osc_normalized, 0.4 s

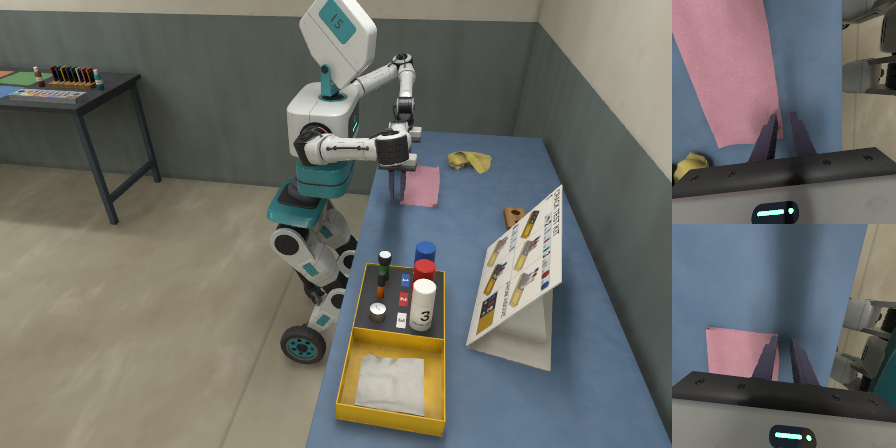R 321 -82 23, 5 0 -100, -100 4 -5, 24. L 322 154 23, 4 1 -100, -100 0 -4, 24. Base. Camera 414 -1517 888, -18 80 -57, 98 21 -1

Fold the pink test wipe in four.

[-0.026, -0.002, 0.156, 0.001, 0.009, 0.001, 0.62, -0.038, 0.001, 0.157, -0.009, 0.004, 0.013, 0.62, 0.000, 0.000, 0.000]
